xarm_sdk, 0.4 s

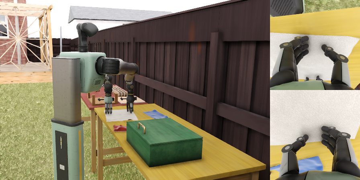R 638 -24 21, 2 0 -100, 75 67 2, 36, tips 0 -28 145, 23 26 147, 0 26 146, -23 26 147. L 496 128 20, -2 0 -100, 74 67 -1, 36, tips 0 28 145, 23 -26 147, 0 -26 147, -23 -26 147. Base. Camera -1277 -1286 634, 83 53 -18, 54 -84 1
right.set_servo_cartesian([638.0, -24.4, 20.8, 179.0, 0.6, 131.8])
right.set_gripper_position(245)
right.move_thumb(0.0, -27.8, 144.8)
right.move_index(23.0, 26.1, 146.7)
right.move_middle(0.0, 26.2, 146.4)
right.move_ring(-23.0, 26.3, 146.5)
left.set_servo_cartesian([495.9, 128.0, 19.7, -179.2, -0.5, 132.2])
left.set_gripper_position(242)
left.move_thumb(0.0, 27.8, 145.0)
left.move_index(23.0, -25.9, 146.8)
left.move_middle(0.0, -25.7, 146.5)
left.move_ring(-23.0, -25.7, 146.9)
base.move(0.0, 0.0, 0.0)

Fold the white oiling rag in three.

right.set_servo_cartesian([637.4, -22.8, 17.1, 178.5, 0.4, 131.7])
right.set_gripper_position(242)
right.move_thumb(0.0, -27.3, 145.0)
right.move_index(23.0, 26.9, 147.0)
right.move_middle(0.0, 26.4, 146.5)
right.move_ring(-23.0, 26.5, 146.6)
left.set_servo_cartesian([494.6, 127.8, 16.5, -179.1, -0.5, 131.7])
left.set_gripper_position(243)
left.move_thumb(0.0, 27.4, 145.1)
left.move_index(23.0, -25.8, 146.2)
left.move_middle(0.0, -25.8, 146.5)
left.move_ring(-23.0, -25.8, 146.9)
